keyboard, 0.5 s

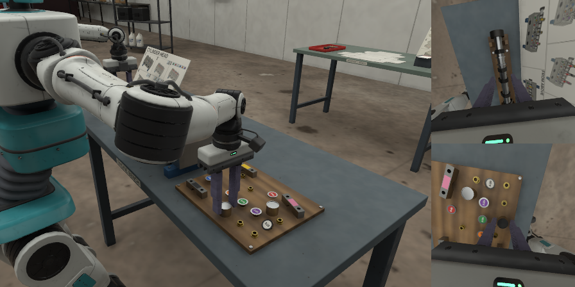R 28 474 646, 0 100 0, -80 0 -60, 38. L -388 419 1329, 0 100 0, 80 0 60, 45. Base. Camera 504, 0 43 90, 100 -1 0

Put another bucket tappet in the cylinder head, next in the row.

R> x38
